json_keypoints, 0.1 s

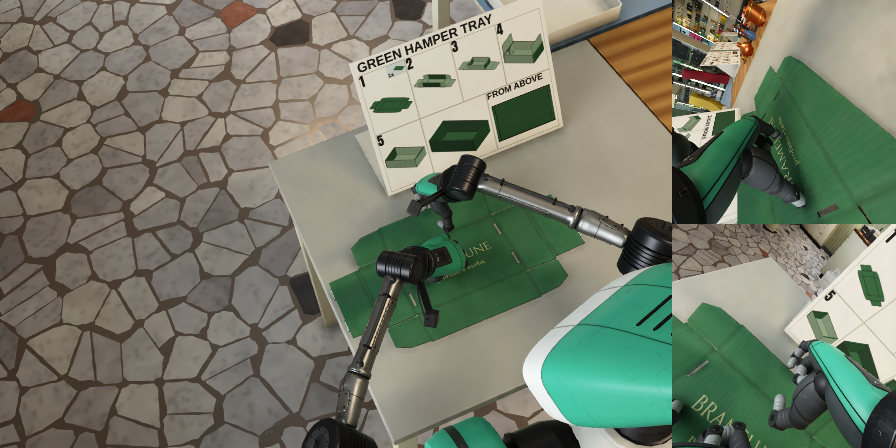R 652 0 44, -13 -1 -99, 97 18 -13, 26, tips 16 19 107, 16 76 106, 6 44 74, -10 40 66, -22 39 60. L 549 33 13, 37 1 -93, -2 100 0, 64, tips 13 7 124, 13 -99 125, 6 -45 63, -10 -42 56, -22 -42 51. Base. Camera -138 341 1327, 55 -10 -83, -35 -93 -12
{"right": {"points": [667.6, 1.1, 162.7, 629.2, -4.3, 46.8, 674.3, 4.2, 40.7], "thumb": [16.2, 18.7, 106.8], "index": [16.3, 76.4, 106.1], "middle": [6.2, 43.5, 74.1], "ring": [-9.9, 40.3, 65.9], "little": [-21.7, 39.0, 59.6]}, "left": {"points": [504.9, 31.9, 125.1, 548.0, 74.6, 13.4, 549.7, -9.2, 13.5], "thumb": [12.7, 6.7, 124.5], "index": [12.5, -98.9, 125.5], "middle": [6.0, -45.3, 63.0], "ring": [-10.1, -42.1, 56.0], "little": [-22.1, -42.2, 50.6]}, "base": [0.0, 0.0, 0.000]}

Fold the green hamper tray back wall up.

{"right": {"points": [665.3, 3.5, 148.2, 629.2, -2.7, 32.4, 664.9, 4.3, 26.8], "thumb": [16.2, 18.6, 106.8], "index": [15.2, 78.7, 110.6], "ring": [-9.9, 40.4, 65.9], "little": [-21.6, 39.1, 59.7]}, "left": {"points": [509.1, 31.3, 108.9, 550.3, 70.1, -2.3, 552.0, 1.2, -4.4], "thumb": [15.6, -4.5, 127.0], "index": [15.5, -89.0, 128.4], "middle": [6.0, -45.4, 63.0], "ring": [-10.6, -41.5, 56.7], "little": [-21.6, -41.8, 50.9]}}
